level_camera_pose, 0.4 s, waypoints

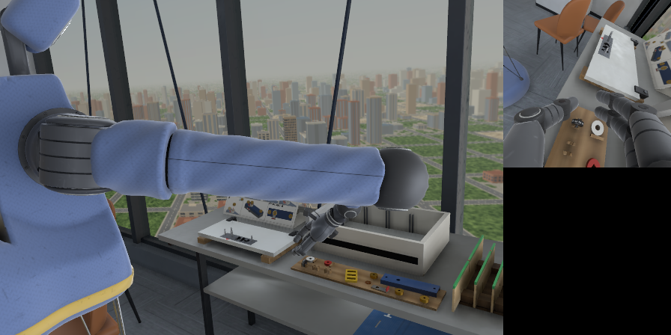R 120 599 1292, -56 68 47, 41 -27 87, 28, tips 0 -26 177, 15 24 178, -15 24 178. Base. Camera 684, -2 23 97, 100 8 0
R530650573444568547541473587028t500500500i500500500m500500500 B500500500

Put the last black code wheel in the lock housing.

R533653570444568547541474587029t500500499i500501501m500501501
